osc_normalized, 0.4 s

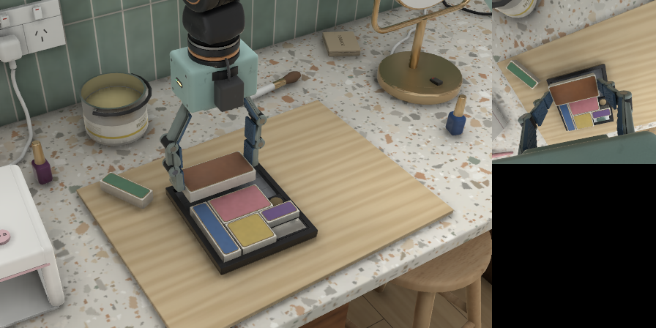R 547 234 62, 0 0 -100, 22 -98 0, 102. Camera -165 407 682, 73 -22 -64, -28 -96 2

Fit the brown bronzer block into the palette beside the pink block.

[-0.001, 0.009, -0.049, -0.012, 0.007, 0.000, -0.40]
